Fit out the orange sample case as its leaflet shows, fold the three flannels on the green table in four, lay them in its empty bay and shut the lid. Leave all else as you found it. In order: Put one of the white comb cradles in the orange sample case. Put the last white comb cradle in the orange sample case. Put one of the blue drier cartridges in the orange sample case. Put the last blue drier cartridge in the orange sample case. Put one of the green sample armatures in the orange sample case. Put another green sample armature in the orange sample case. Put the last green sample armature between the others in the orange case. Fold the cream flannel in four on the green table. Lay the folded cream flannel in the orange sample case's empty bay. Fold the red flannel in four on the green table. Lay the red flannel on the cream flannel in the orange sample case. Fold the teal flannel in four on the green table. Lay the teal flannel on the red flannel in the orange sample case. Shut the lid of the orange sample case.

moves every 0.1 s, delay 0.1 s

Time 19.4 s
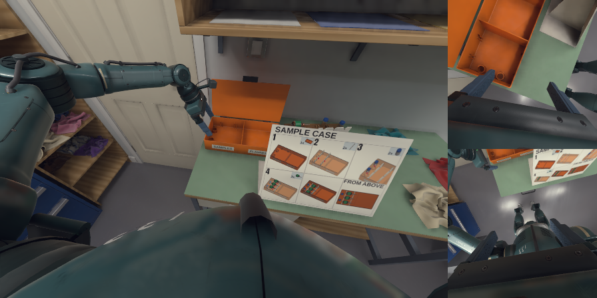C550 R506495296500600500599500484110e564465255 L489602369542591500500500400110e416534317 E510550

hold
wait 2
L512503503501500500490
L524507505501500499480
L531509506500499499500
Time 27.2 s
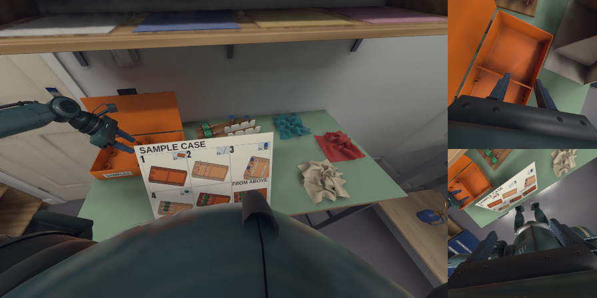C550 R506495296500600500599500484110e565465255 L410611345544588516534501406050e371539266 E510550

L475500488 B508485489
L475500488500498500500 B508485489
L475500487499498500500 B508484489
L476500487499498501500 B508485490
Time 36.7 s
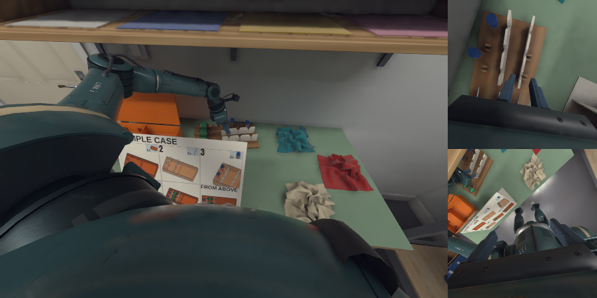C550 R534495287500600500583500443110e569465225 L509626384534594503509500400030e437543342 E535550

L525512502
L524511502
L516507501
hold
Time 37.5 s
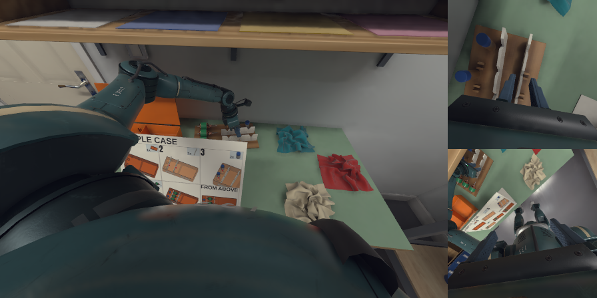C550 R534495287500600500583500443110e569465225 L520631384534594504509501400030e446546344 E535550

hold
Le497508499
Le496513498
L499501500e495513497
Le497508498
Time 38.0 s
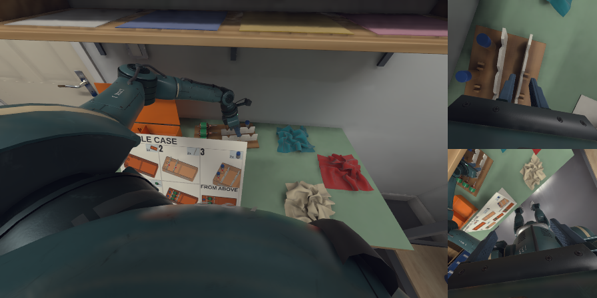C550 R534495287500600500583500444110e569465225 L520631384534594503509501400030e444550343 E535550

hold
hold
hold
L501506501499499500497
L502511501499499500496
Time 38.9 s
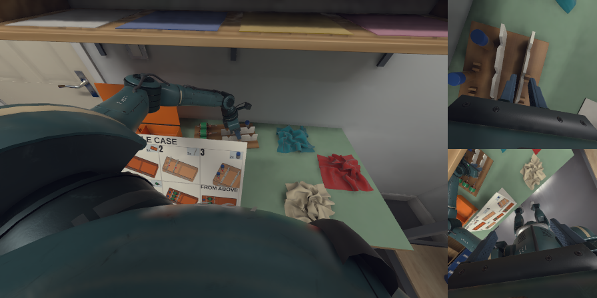C550 R534495287500600500583500443110e569465225 L521637385534594503509500400026e447555343 E535550

L501508500
hold
hold
hold
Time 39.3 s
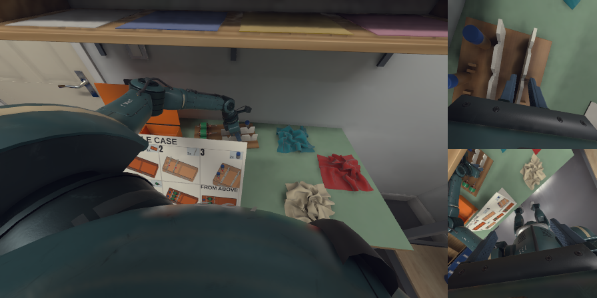C550 R534495287500600500583500443110e569465225 L521640385534594503509500400026e448556342 E535550

L500500500500500501474
hold
hold
hold
hold
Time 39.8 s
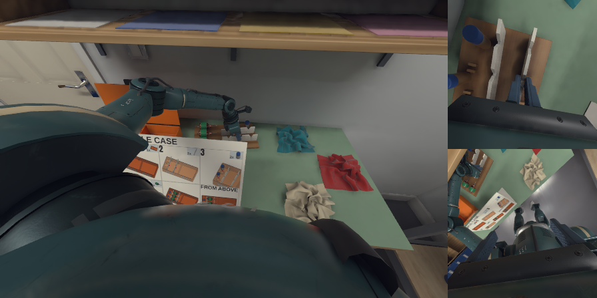C550 R534495287500600500583500443110e569465225 L521640385533594503510500400006e448556342 E535550

hold
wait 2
L500494500
L500488500
L500484501
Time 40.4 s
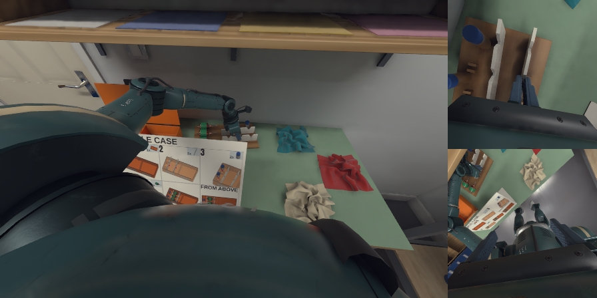C550 R534495287500600500583500443110e569465225 L521639384533594503509500400006e448556343 E535550

L499483500
L495484495
L490484490e483488500
L486484488e478486498
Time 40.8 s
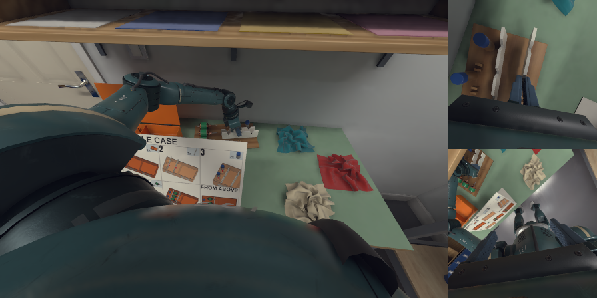C550 R534495287500600500582500443110e569465225 L520632383533594503509500400006e443551343 E535550

L485483487500501500500e479487498
L486484487
L487485488
L492491493
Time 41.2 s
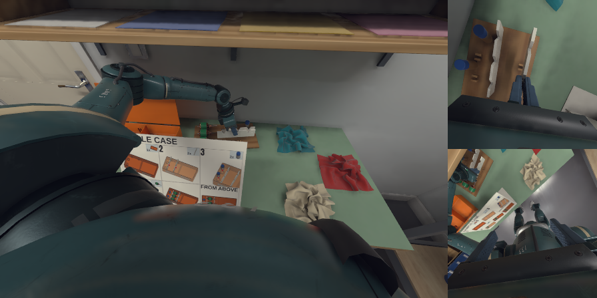C550 R534495287500600500582500443110e569465225 L514625378533594503509500400006e434546341 E535550

L497496497
hold
hold
L485499499
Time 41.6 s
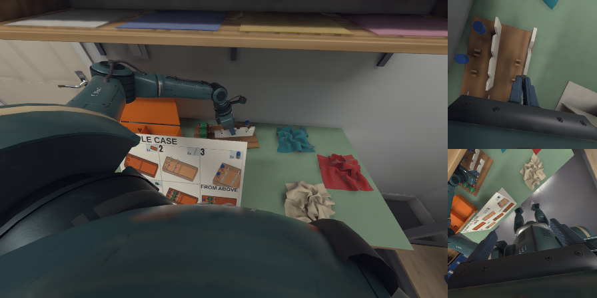C550 R534495287500600500583500443110e568465225 L512623376533594503509500400006e433545341 E535550

L470499498
L461499497
L463499496
L464498496
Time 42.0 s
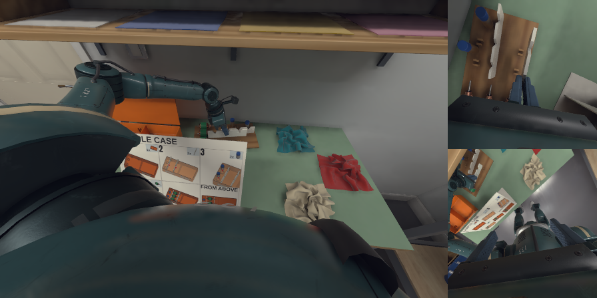C550 R534495287500600500583500443110e569465225 L503623376533594503509500400006e425545338 E535550

L464498496500499500500
L462499496
L462499496
L463499496
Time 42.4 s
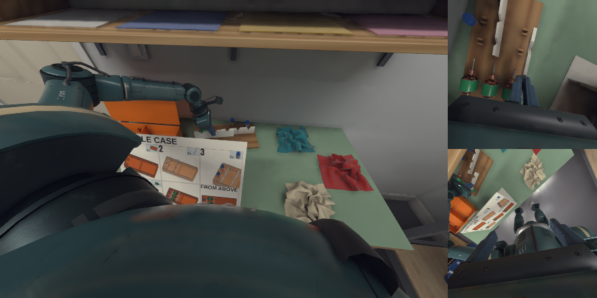C550 R534495287500600500582500443110e569465225 L485622374534594503510500400006e410543329 E535550

L464499496
L464499496
L463498496
L463498496499499500500
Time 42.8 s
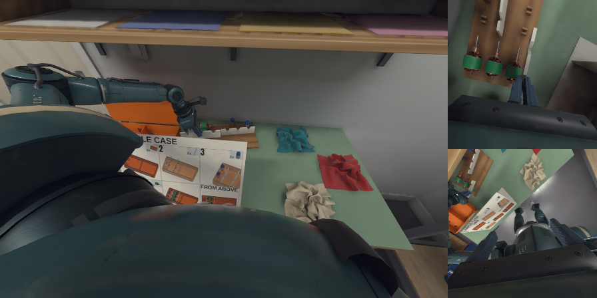C550 R534495287500600500582500443110e569465225 L471622372534594503510500400006e401541321 E535550

L463499496
L464499496
L464499496500499500500
L465499498500494500500
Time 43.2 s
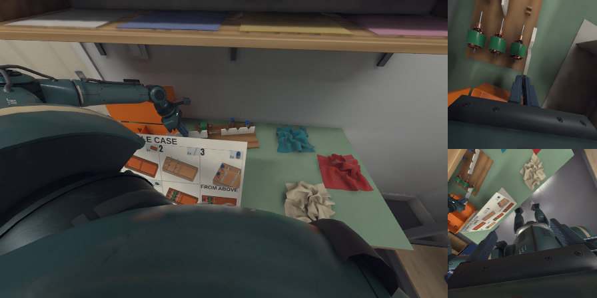C550 R534495287500600500582500443110e569465225 L455621370534594503511500401006e394538313 E535550

L467499501500488500500
L470499502500486500500
L470499502500485500500
Re501500500 L469499502500485500500e490499483
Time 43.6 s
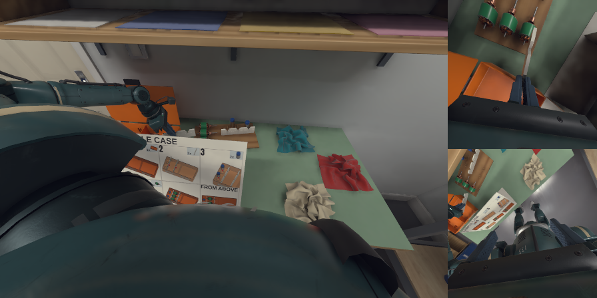C550 R534495287500600500582500443110e569465225 L444621371534594508524500403006e391537308 E535550

L470499502500486500500
L470498502500486500500
L469499501500486501500
L469499502501486500500
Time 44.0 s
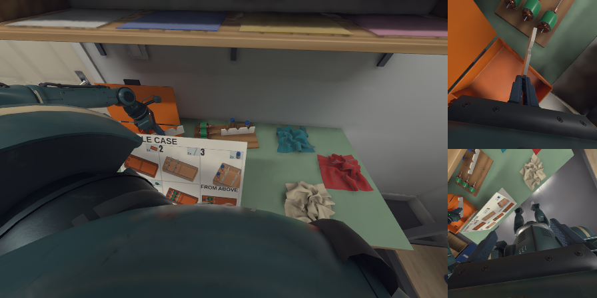C550 R534495287500600500582500443110e569465226 L431621371531594515544499410006e387536302 E535550

L469499502501486500500
L469499502500485500500
L470499502500485500500
L474499502500485500500
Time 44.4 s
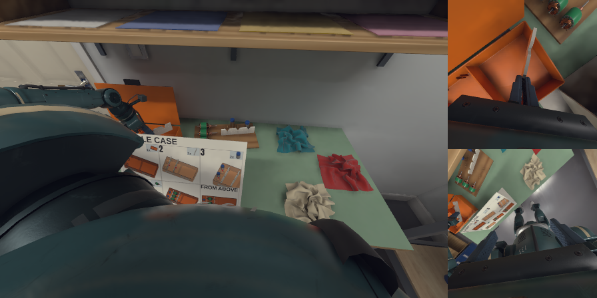C550 R534495287500600500582500443110e569465226 L416620372527594522564500423006e385534296 E535550

L477499501500484500500
L480500502500483501500
L480500502500483501500
L480500502500483500500
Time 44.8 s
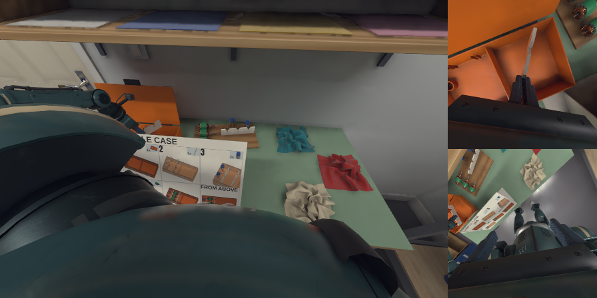C550 R534495287500600500582500443110e569465226 L408620373522594527578500438006e384533294 E535550

L480499501500483500500
L480500501501484500500
L480500502501484500500
L479500502500483500500
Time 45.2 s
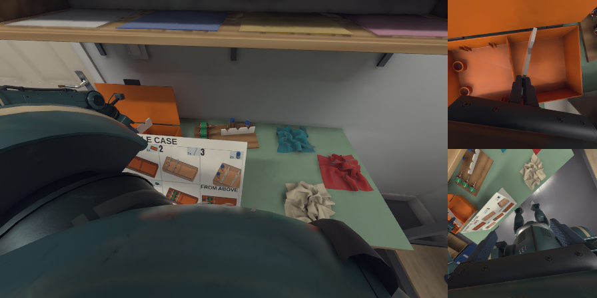C550 R534495287500600500582500443110e569465226 L398620374514594532592500461006e383531292 E535550

L480499501500483500500e499501498
L480499501500483500500
L481500501500484500500
L488500500500490501500
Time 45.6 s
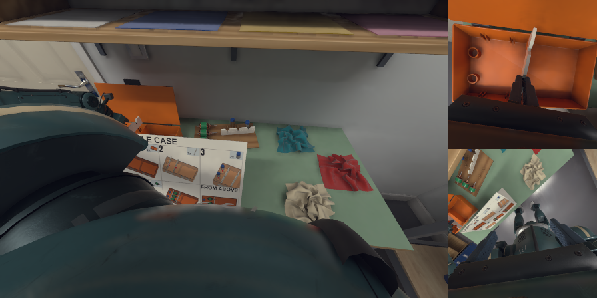C550 R534495287500600500582500443110e569465226 L391620374507594534598499482006e383531291 E535550

L496500500
hold
hold
L491502502
